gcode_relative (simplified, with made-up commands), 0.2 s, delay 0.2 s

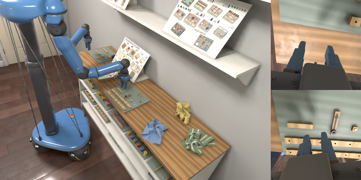R 523 -234 886, 0 0 -100, 56 -83 0, 24. L 336 472 904, 6 4 -100, 25 -97 -3, 44. Base. Camera 117 -1449 1862, 31 73 -61, 94 -32 10

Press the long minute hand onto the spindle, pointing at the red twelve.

T1 G91 G1 X2.0 Y-10.6 Z-17.4 A-0.2 B0.0 C-5.6 S23.8
